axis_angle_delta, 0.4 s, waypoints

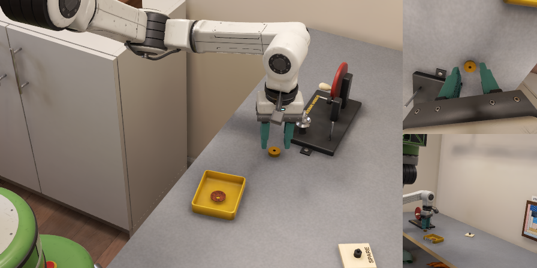R 697 261 40, 0 0 -100, -92 -39 0, 40. Base. Camera 945 -782 914, -29 72 -63, 92 39 1

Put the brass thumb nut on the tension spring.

position: -0.1 0.0 -2.3; rotation: -0.02 -0.06 1.00 0.5
